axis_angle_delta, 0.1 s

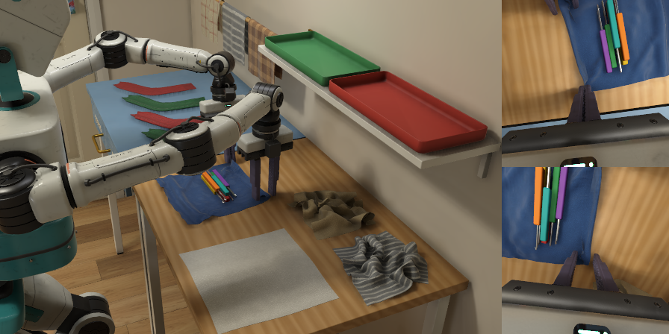R 596 -51 793, 0 1 -100, 99 12 0, 36. L 578 139 798, 0 -21 -98, -100 1 0, 2. Base. Camera 96 -1138 1554, 34 80 -50, 92 -39 0

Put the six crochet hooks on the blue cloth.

right position: -0.1 -0.1 -0.4; rotation: 0.06 -0.03 1.00 0.5; gripper: 3.2
left position: 0.0 0.0 -0.1; rotation: 0.02 1.00 -0.08 0.1; gripper: 0.4
base: 0.0 0.0 0.0
